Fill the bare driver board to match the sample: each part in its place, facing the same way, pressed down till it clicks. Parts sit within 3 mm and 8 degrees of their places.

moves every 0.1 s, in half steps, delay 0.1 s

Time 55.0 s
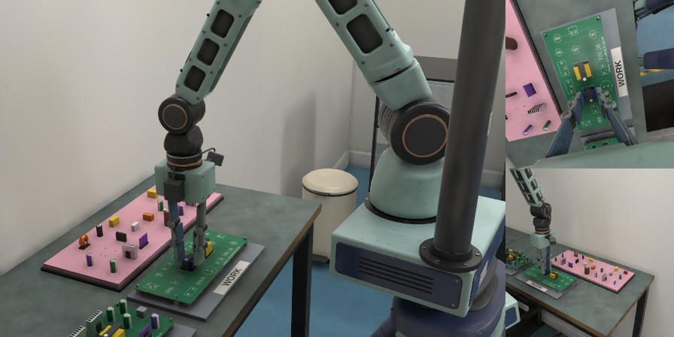C523 R470647496500600500592500460030e517504483

R490472519
R478488541
R460498573
R444500599500500500505
R438500613
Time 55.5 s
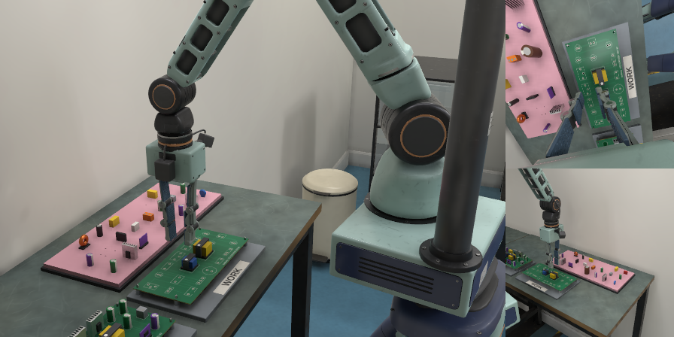C523 R462642511500600500592500460031e516505490

R437500620
R435500620
R437500618
R446502598
R458506577
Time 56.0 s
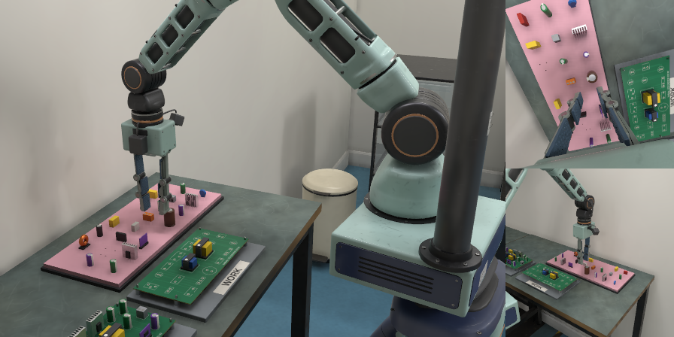C523 R445642542501600499592499460035e504519505

R475518545
R488528519
R496526504
R498516500
R500508498
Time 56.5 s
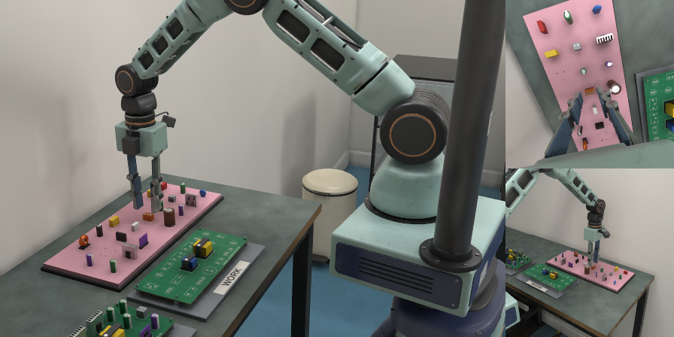C523 R441647549501600500592499460035e500525509

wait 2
R500500500
hold
R500506502
R502510502
R500514502
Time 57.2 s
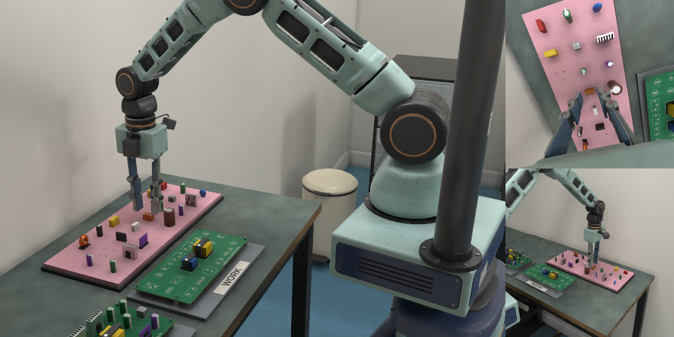C523 R441649549500600500592500460035e500526509

R500514500
R500510500
R500506500
hold
hold
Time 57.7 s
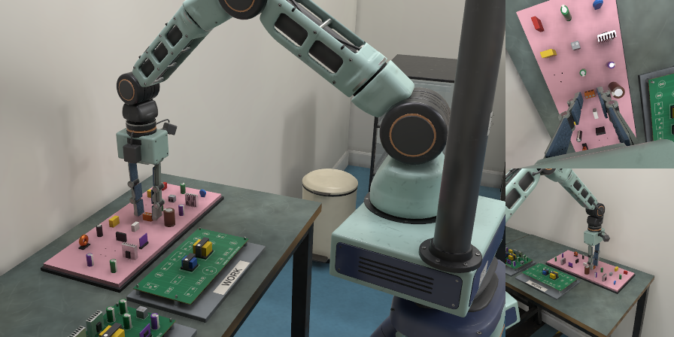C523 R441651549500600500592500460035e499527510

R500500500500500500465
hold
hold
hold
hold
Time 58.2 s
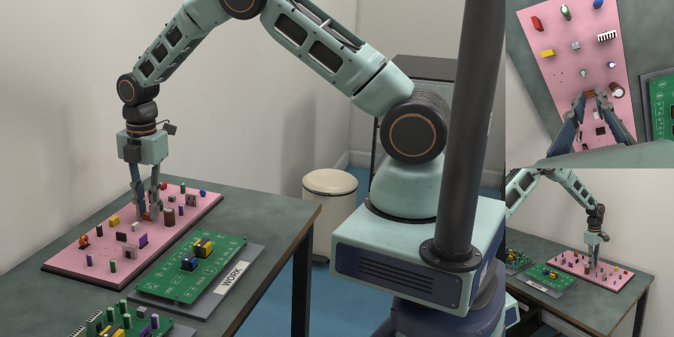C523 R441651549500600500592500460022e499527510

hold
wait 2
R500494500
R500484498500498500500
R501466494500492500500
R504454485500480500500
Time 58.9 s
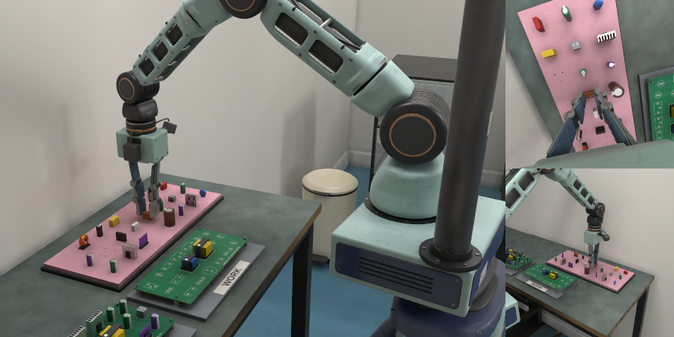C523 R441650549500600500592500460021e500526510

R506462467500458500500
R508476449500436500500
R511490436500420498500
R513496432500410498500
R512500430500408498500
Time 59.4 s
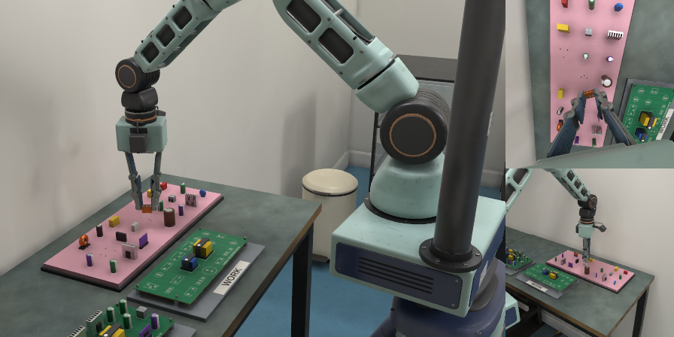C523 R443642538500600500600500506021e506518506

R512500430500408500500
R512500428500406500500
R514500430500408498500e518486502
R512500430500410498500
R512502430498408498500
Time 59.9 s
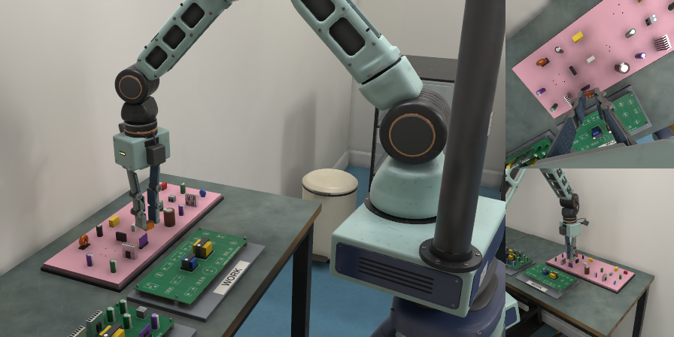C523 R447641517500600501551499586021e512512505

R512500428498406500500
R512500428500406500500
R512500430500408500500
R512502430500408498500
R514502430500408498500
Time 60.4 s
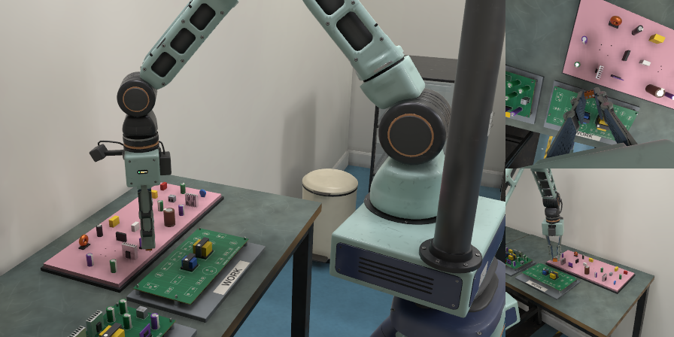C523 R450642497500600500466500594021e513510504

R512504430500410500500
R511512438500420500500
R508520449500434500500
R504520467498456500500
R502512484498478500500
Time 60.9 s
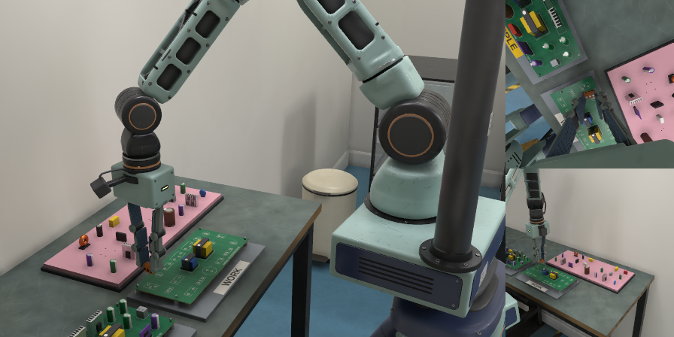C523 R453645481500600500411500546021e511512503

R501506494500492500500
hold
hold
hold
R502502500
R502504500
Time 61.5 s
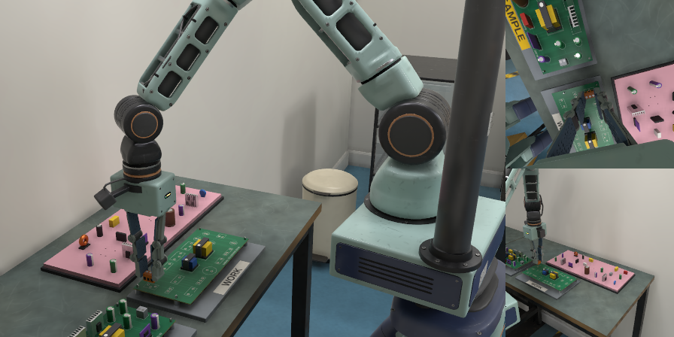C523 R454646480500600500409500540021e510512503

R502508498500498500500
R500508498
R500508500
R500508500
R500508500
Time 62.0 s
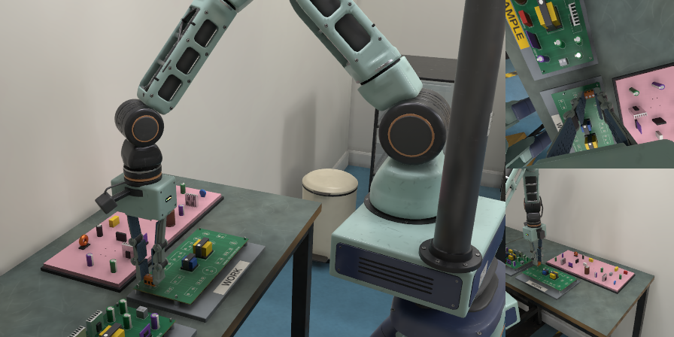C523 R454648480500600500408500540021e509513503

R500506500
R500506500
R500508500
R500510500
R500500500
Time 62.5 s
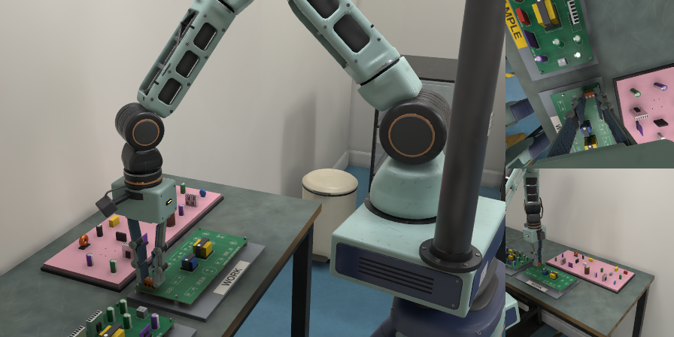C523 R454649480500600500408500540021e508514503

hold
hold
hold
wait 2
R500500500500500500515
R500500500500500500506
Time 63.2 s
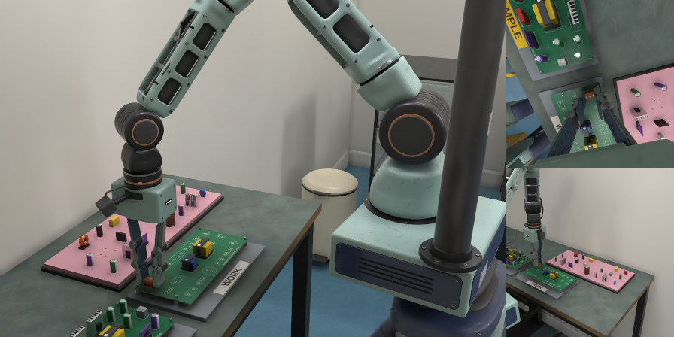C523 R454649480500600500408500540021e509514503

hold
hold
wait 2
R500494500
R500484502
R501472508
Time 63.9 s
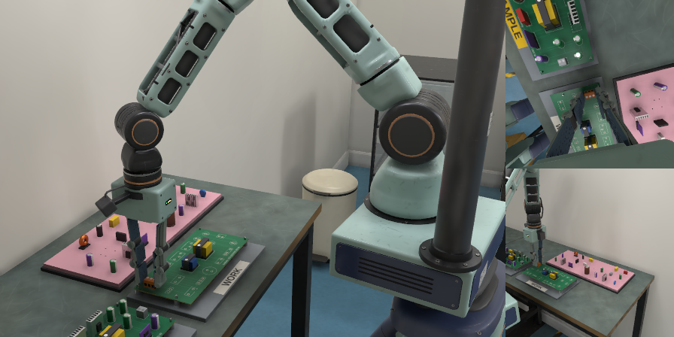C523 R454649480500600500408500540028e509514503

R500466522
R500476552
R497490583
R496496607
R498498625
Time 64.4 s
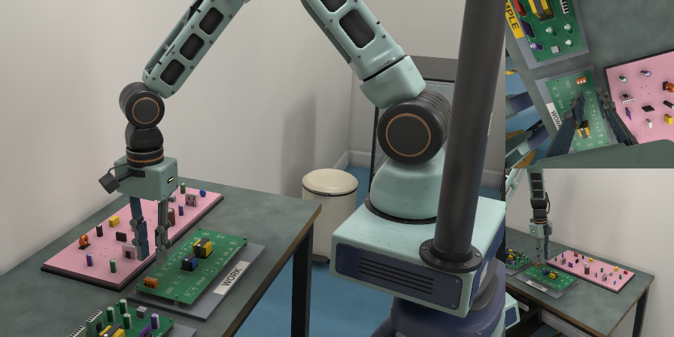C523 R454642490500600500408500540028e514511508

R499500633
R496502631
R498502629
R498500629
R498498631502502500500
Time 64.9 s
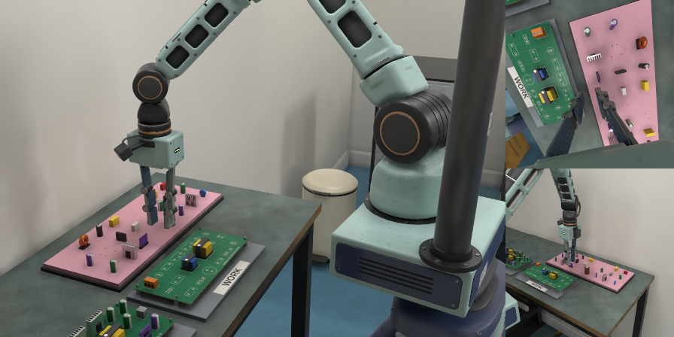C523 R453642525500600499408500540028e520515524

R496500631
R496504627
R497508623
R497518605
R499526581
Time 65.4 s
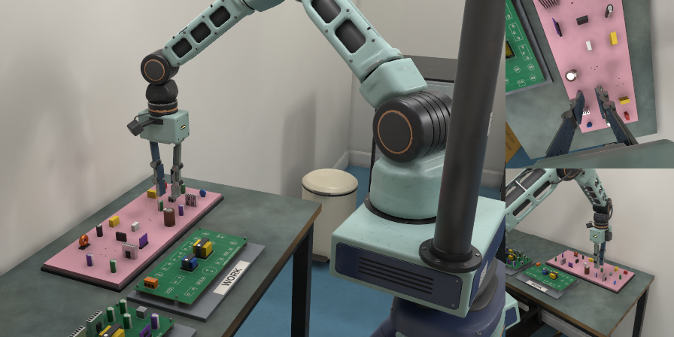C523 R452643564500600499408501540028e522527541

R499524546
R498514520
R498506504
hold
hold
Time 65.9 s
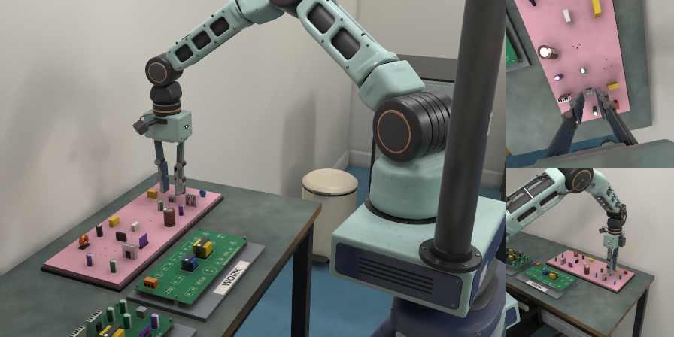C523 R452648573500600500408500540028e521532544

hold
R500506498
R500514498
R500520498
R498520500
